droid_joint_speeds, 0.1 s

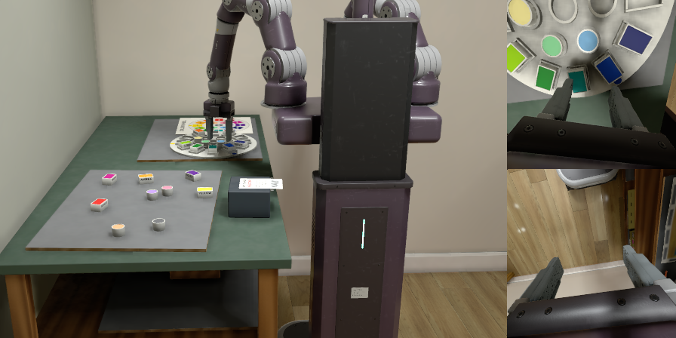R joints -24 36 24 98 0 22 23, 412 -35 77, 0 0 -100, 0 100 0, 94. L joints 33 22 45 93 1 20 128, 357 378 76, 1 0 -100, -32 -95 -1, 56. Torso joints 738. Base. Camera -1643 347 637, 95 -4 -32, -4 -100 0

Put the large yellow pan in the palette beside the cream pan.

[0.00, 0.00, 0.00, 0.00, 0.00, 0.00, 0.00, 0.00, 0.53, -0.41, 0.25, 0.56, -0.02, -0.40, -0.28, 0.40, 0.000, 0.000, 0.000, 0.00]
